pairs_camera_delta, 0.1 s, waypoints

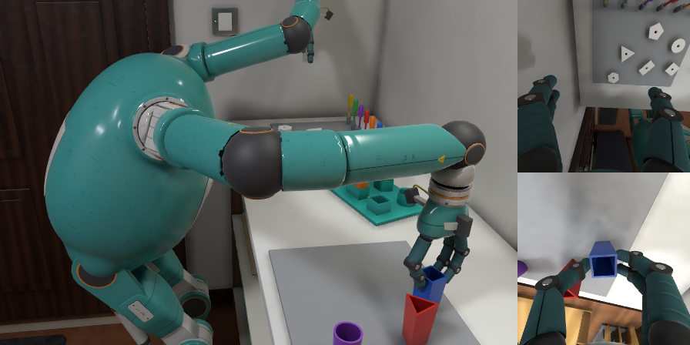R 287 171 793, -1 90 44, 87 -21 44, 32, tips 0 -25 146, 12 24 147, -12 24 147. L 149 -384 1533, -1 90 44, 14 43 -89, 126, tips 0 75 145, 12 -74 147, -12 -74 147. Base. Camera 1434, 1 -90 -44

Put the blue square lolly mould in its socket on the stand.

R: position x=+0 y=-18 z=+3 rotation rx=+0.2 ry=+0.7 rz=-0.2 grip=-16 thumb thumb_x=+0 thumb_y=+12 thumb_z=-4 index index_x=+0 index_y=-9 index_z=-3 middle middle_x=+0 middle_y=-9 middle_z=-3 | base forward=+0 left=+0 turn_left=+0.0
